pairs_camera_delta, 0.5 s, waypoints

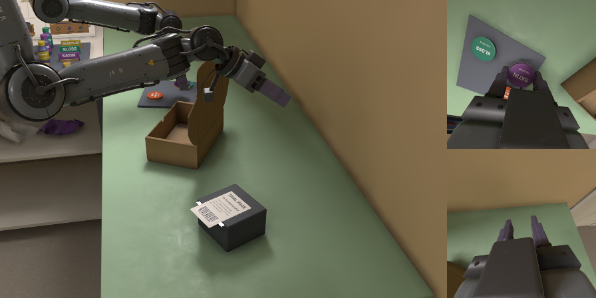R 124 -117 1093, 80 47 37, 20 38 -90, 40. L -140 -224 1663, 13 81 57, 25 53 -81, 54. Camera 1637, 1 -84 -54

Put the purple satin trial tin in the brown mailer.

R: position x=+0 y=+0 z=+0 | L: position x=+11 y=+2 z=-96 rotation rx=-0.3 ry=+9.6 rz=+6.4 grip=-14
